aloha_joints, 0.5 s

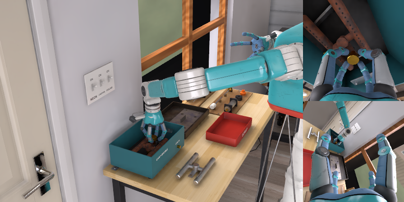R joints 22 26 -26 141 55 -51 83, 341 -11 349, 34 94 -7, 94 -33 9, 126, tips 0 -73 123, 72 0 123, 0 72 123, -72 0 123. L joints 57 71 -76 84 -92 67 47, 467 450 70, 0 0 -100, 93 37 0, 34, tips 0 24 123, 24 0 123, 0 -24 123, -24 0 123. Torso joints 564. Base. Camera -396 1367 824, 62 -66 -42, -74 -67 -4
[0.996, 1.242, -1.332, 1.474, -1.604, 1.165, 0.818, 0.27, 0.000, 0.024, 0.123, 0.024, 0.000, 0.123, 0.000, -0.024, 0.123, -0.024, 0.000, 0.123, 0.381, 0.456, -0.456, 2.458, 0.955, -0.882, 1.443, 1.00, 0.000, -0.073, 0.123, 0.072, 0.000, 0.123, 0.000, 0.072, 0.123, -0.072, 0.000, 0.123, 0.564, 0.000, 0.000, 0.000]

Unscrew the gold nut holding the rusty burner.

[0.991, 1.243, -1.326, 1.475, -1.608, 1.168, -0.360, 0.27, 0.000, 0.024, 0.123, 0.024, 0.000, 0.123, 0.000, -0.023, 0.122, -0.024, 0.000, 0.123, 0.381, 0.455, -0.456, 2.459, 0.954, -0.882, 1.443, 1.00, 0.000, -0.073, 0.123, 0.072, 0.000, 0.123, 0.000, 0.072, 0.123, -0.072, 0.000, 0.123, 0.564, 0.000, 0.000, 0.000]
